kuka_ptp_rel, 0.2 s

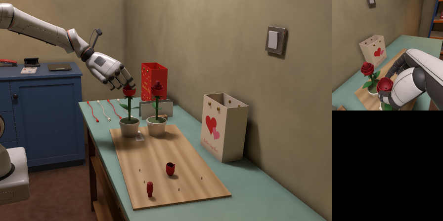R joints -31 -6 117 139 -67 -12, 616 127 245, 64 18 -75, 26 -97 0, 23, tips 22 36 177, 22 95 178, 9 64 89, -14 61 79, -31 59 73. Torso joints 357. Camera 193 -1156 611, 40 85 -33, 91 -42 4

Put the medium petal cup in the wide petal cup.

PTP_REL {A1 0.00, A2 0.05, A3 0.10, A4 -0.11, A5 0.09, A6 0.12}
GRIP(23.2)
SET_thumb({thumb_x 0.0, thumb_y -5.1, thumb_z 1.0})
SET_index({index_x -0.9, index_y 5.1, index_z 1.0})
